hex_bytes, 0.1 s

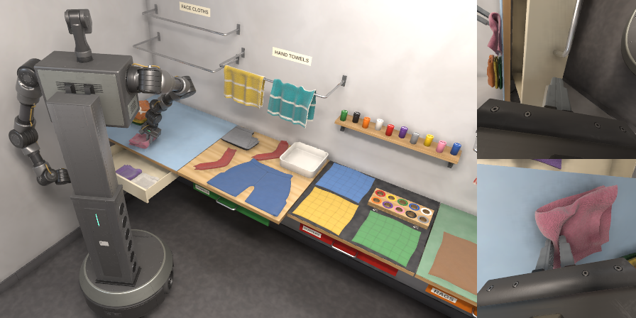R -514 1308 1927, -26 95 19, -89 -31 33, 12. L -791 1403 1685, 56 50 66, -30 86 -41, 0. Base. Camera 2112, 2 60 80, 100 -3 0

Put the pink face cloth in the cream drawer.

7FE8098027F27F37FDEA7800800800800800800FC8800800800
